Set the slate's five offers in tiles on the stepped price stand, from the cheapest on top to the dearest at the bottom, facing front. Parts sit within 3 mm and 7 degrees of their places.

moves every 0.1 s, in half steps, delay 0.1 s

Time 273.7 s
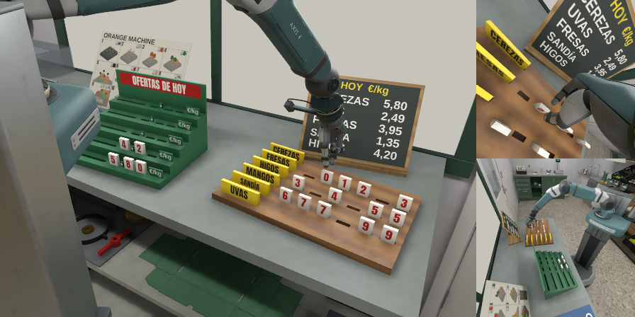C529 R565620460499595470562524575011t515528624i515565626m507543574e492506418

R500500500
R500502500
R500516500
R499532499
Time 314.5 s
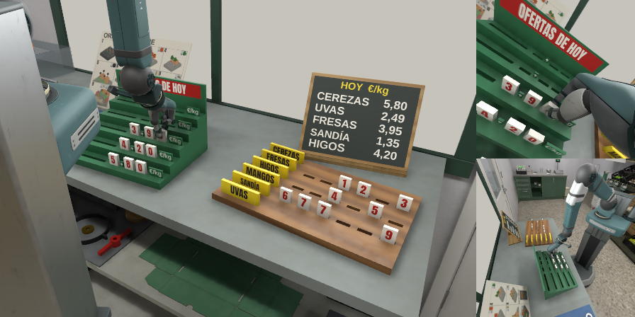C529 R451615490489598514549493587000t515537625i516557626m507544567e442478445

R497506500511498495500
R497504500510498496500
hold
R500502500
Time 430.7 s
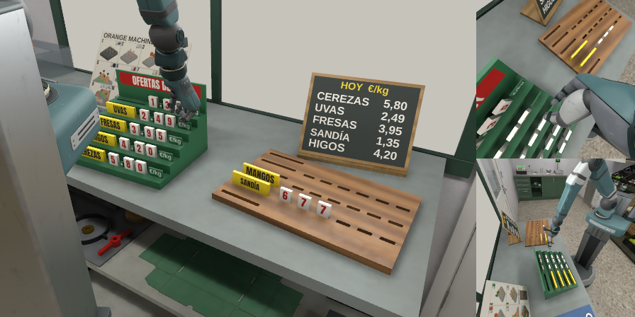C529 R469600482462577551562563453009t515530625i515564626m507543574e449464430

R597518431470592523500
R595520432470592520500
R592526435467592517500
R591530439466590516500
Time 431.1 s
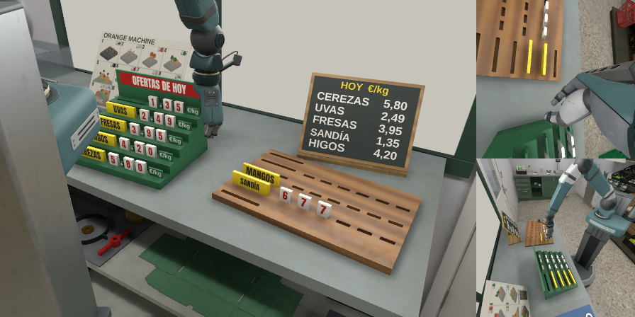C529 R487604469483583553513555417009t515530625i515564626m507543574e459468428

R586534446466584513500
R578538451466574510500
R562542461471560508500
R549544470477546505500
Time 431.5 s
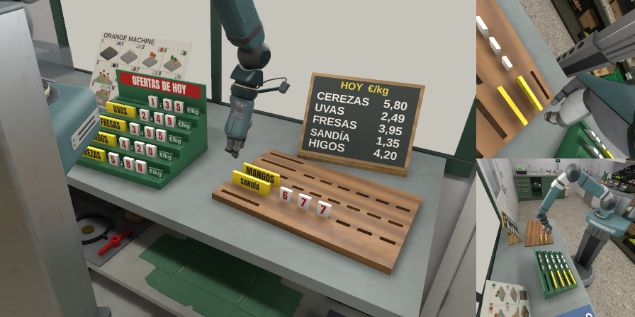C529 R506612456501594535457531415009t515530625i515564626m507543574e474481427

R530542482484530504500
R514538492490518501500
R504522499
hold
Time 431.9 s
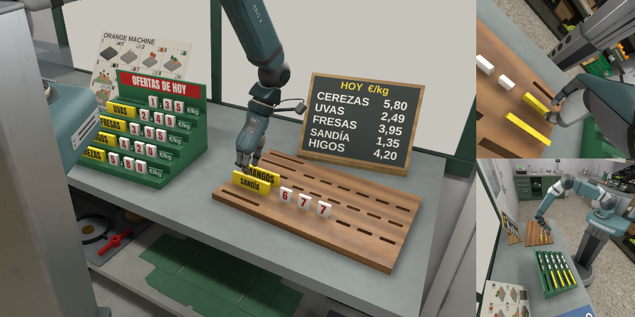C529 R513621451504597523439521423009t515530625i515564626m507543574e481495427

hold
R500500500
R500502500
R501516499
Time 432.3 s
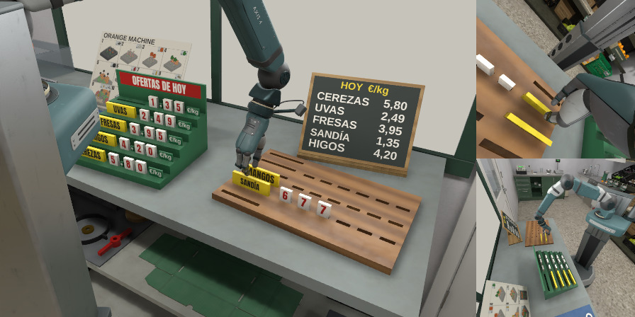C529 R513621451505597524440522423009t515530625i515564626m507543574e481495427

R501532499
R501536499
R500532500
R500522500
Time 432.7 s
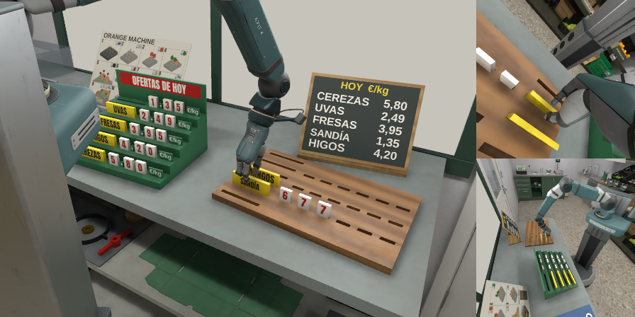C529 R513628451504597524440522423009t515530625i515564626m507543574e483500428

R500514500t500506500i501493500
hold
Rt500506500i501493500
Rt500505500i501493500
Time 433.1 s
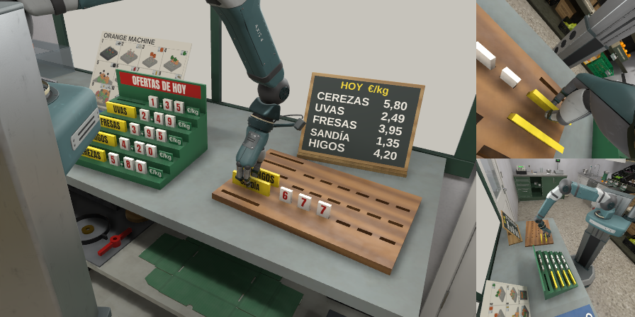C529 R513630451505597524440522423001t515534625i516558626m507543574e483502429

Rt500501499i500496499
Rt501505498i501493497m500500498
Rm500500497
R504492496500502500500t500508498i501493498m500500497
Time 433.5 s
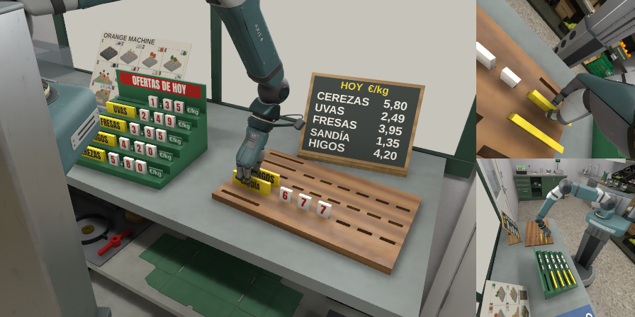C529 R513630451505597524440522423000t515535624i516556626m507543573e483502429

R512482492500504500500m500500497
R513482490m500500497
R510486493500502500500
R507486496500502500500m500500497
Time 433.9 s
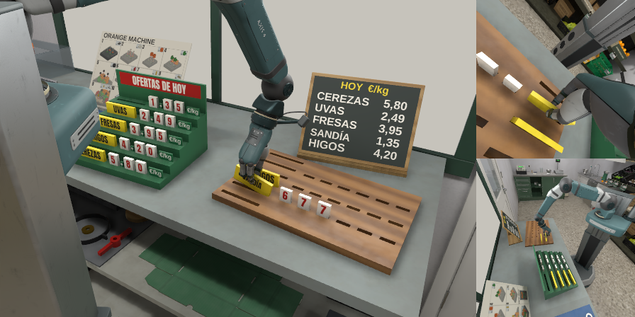C529 R515626450505597524438522425000t514536624i516557626m507543570e484500427

R506482497
R504474499
R501464499501498501500
R497446503506486503500
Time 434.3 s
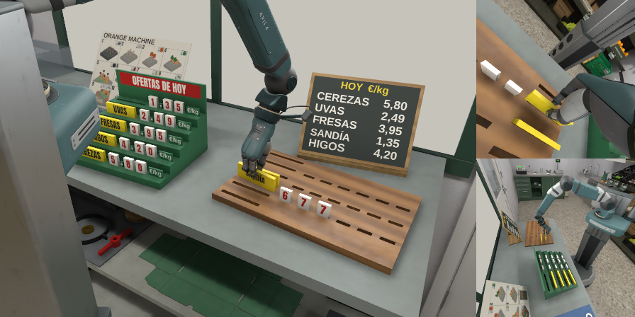C529 R516622449505597524438522425000t515536624i516556626m507543567e484497426

R490432507510472507500
R478426515517452512500
R467430526522434518500
R459438533525420521500
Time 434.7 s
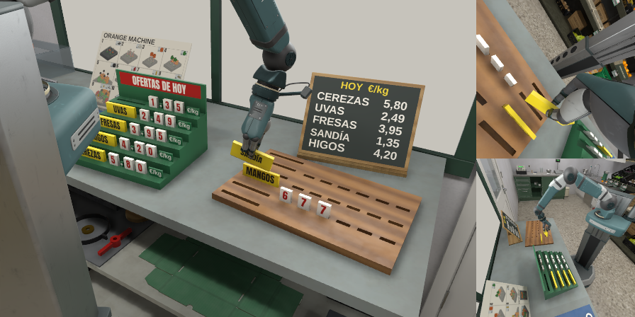C529 R512607452491594533458527413000t515536624i516556626m507543567e480486424

R454446538528412523500
R452454540528408523500
R452462543528406523500
R453468544528406523500
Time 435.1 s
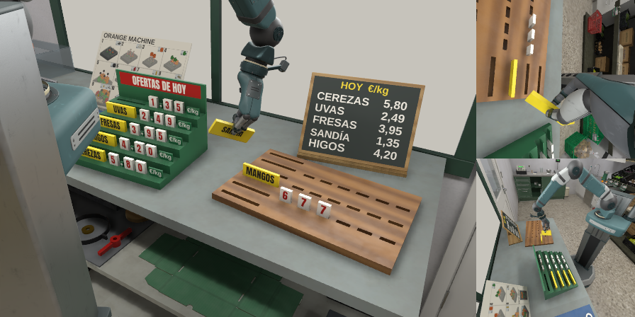C529 R501595460453582533513543411000t515536624i516556626m507543567e473477425

R452472545526406525500
R452474545523406525500
R449476545523406525500
R449478545523406525500
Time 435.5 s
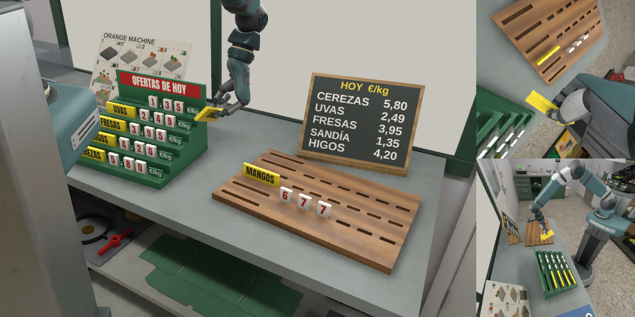C529 R488589470426567502556564447000t515536624i516556626m507543567e467476429

R449482545521406525500t501505499m500501499
R449484545521406525500
R446484545519406526500
R445484544516406526500
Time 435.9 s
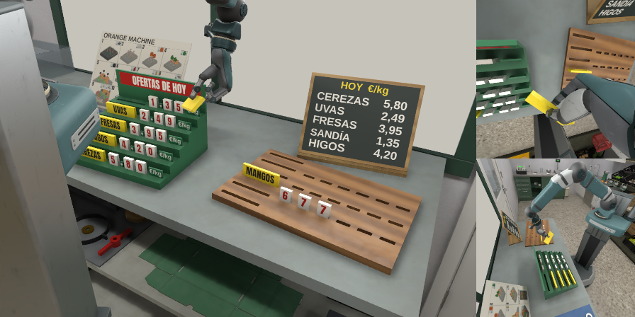C529 R476585479428556458561580503000t515536625i516556626m507544566e460478436

R444488545516406526500
R442488544516406526500
R444488542515406527500
R441490539512406527500
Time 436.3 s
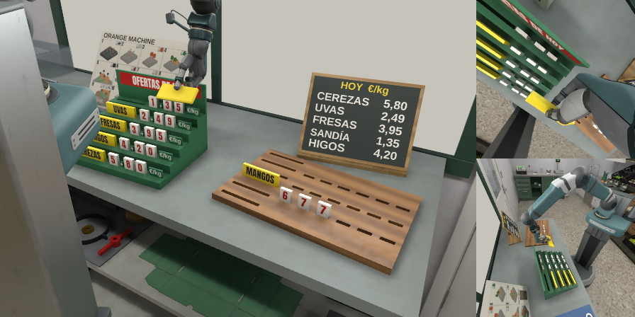C529 R464581488462552424526585545000t515536625i516556626m507544566e451481444

R441492539512406527500
R441492537511406529500
R441492537509406527500
R441492537508406529500
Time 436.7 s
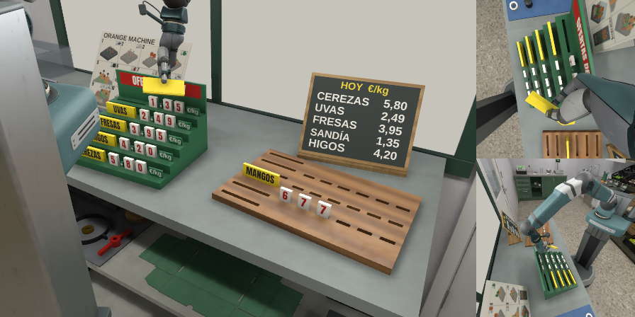C529 R452580496510556418471581551000t515536625i516556626m507544566e440485449

R440494535508404529500
R441498534505404528500
R441498534505406528500
R442500535505406528500
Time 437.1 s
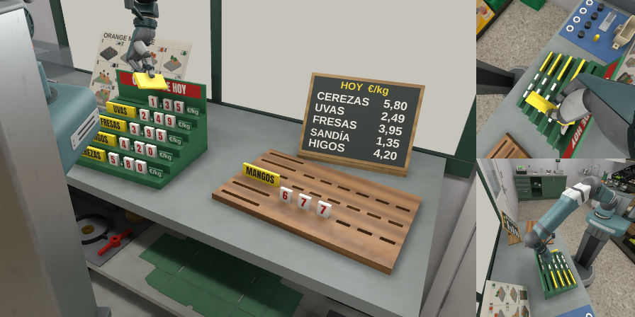C529 R439579506552568448426566512000t515536625i516556626m507544566e427488453

R444502537503406530500
R444508537502406528500
R445512538501406530500
R448516538501406530500
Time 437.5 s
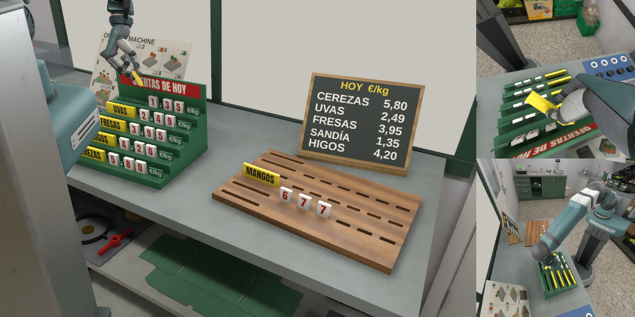C529 R428581515559579485422551464000t515536625i516556626m507544566e420490455

R452524540502412528500
R461532537501426524500
R469538532499442520500
R482540525501462513500
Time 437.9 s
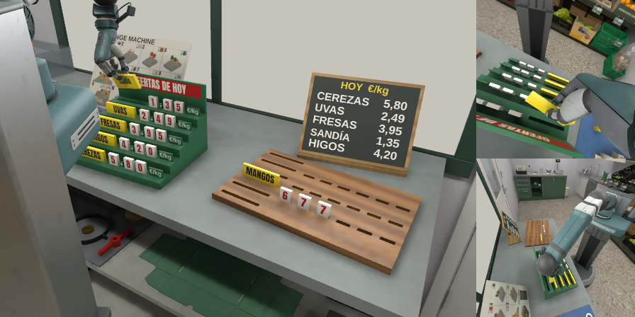C529 R417588525539590519452537421000t515536625i516556626m507544566e413499458

R492538518501480507500
R497522508500492503500
hold
R500500500
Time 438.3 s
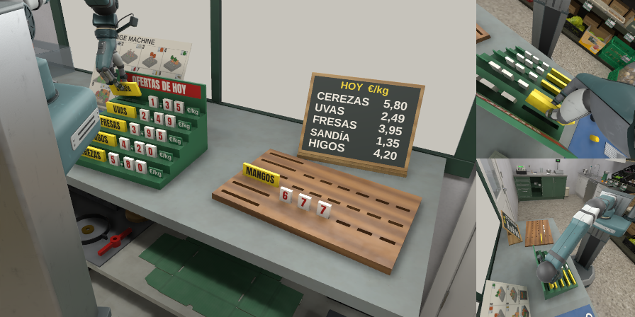C529 R416593528535591522458536417000t515536625i516556626m507544566e413505459

hold
hold
R505506506503502500500
R508514512503506500500
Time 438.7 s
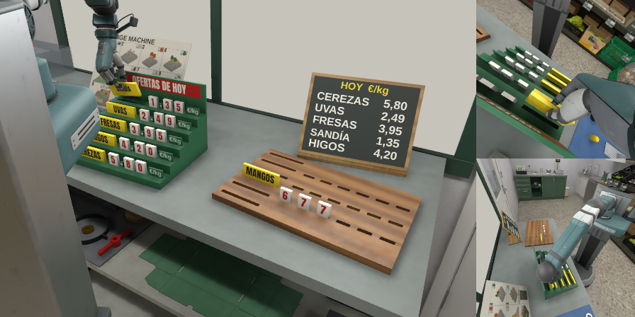C529 R416594528535591522458536417000t515536625i516556626m507544566e413505459

R507518510
R503516506500502500500
R500510503
R501506501
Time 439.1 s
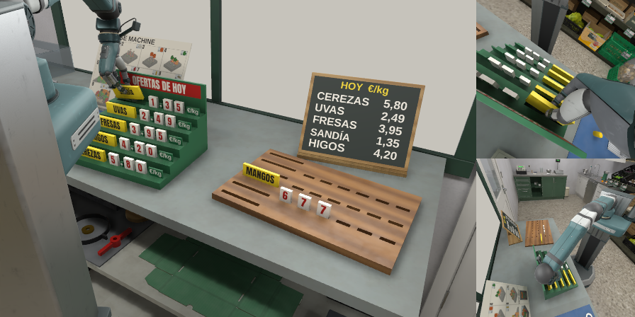C529 R417597530536591522456537418000t515536625i516556626m507544566e414510460

R501506501t502506498
R501508501
R500510503
R500510503
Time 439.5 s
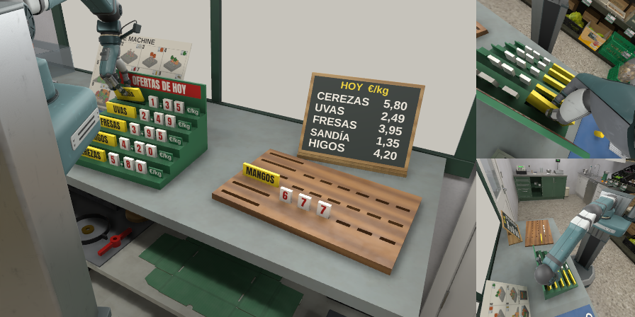C529 R417599531536591522456537418000t516536624i516556626m507544566e414512460

R500510503
R501510501503500500500
R504510504507498502500
R505508506510498502500
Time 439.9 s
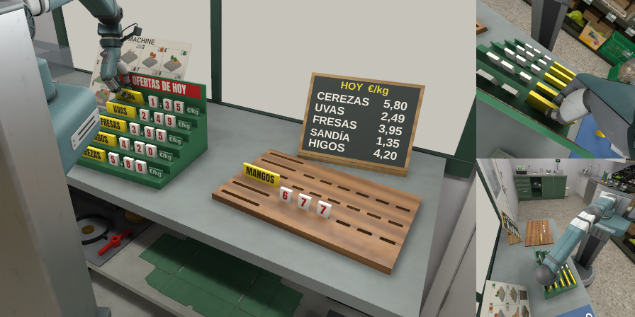C529 R417601531535590524456538419000t517536624i516556626m507544566e414514460

R505508506511498500500
R507510504510498502500
R508510503510498502500t499506499i501493498
R508510503507498502500
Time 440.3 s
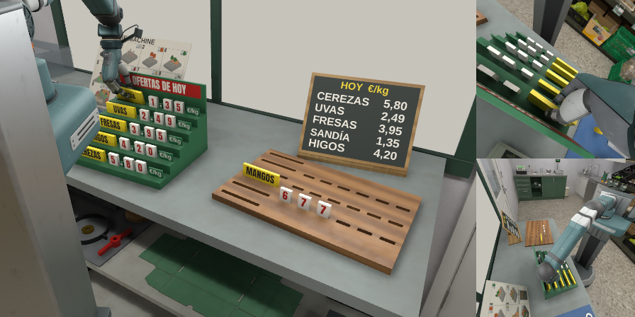C529 R418601532534589531457544421000t516536624i516556626m507544566e414507460

R506508503504500502500
hold
R501506501500500500500
hold
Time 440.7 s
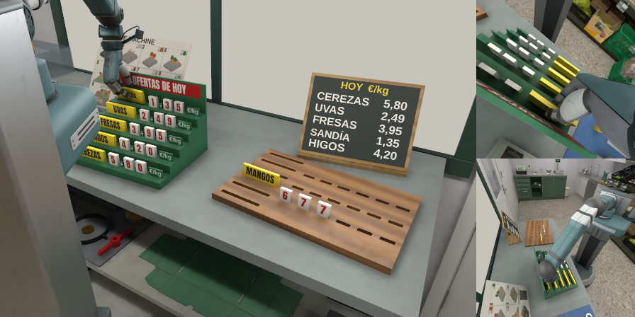C529 R419602532534588534457546422000t515535625i516555626m507544566e415505459

hold
R503502503
R503498503
R501494501497500500500
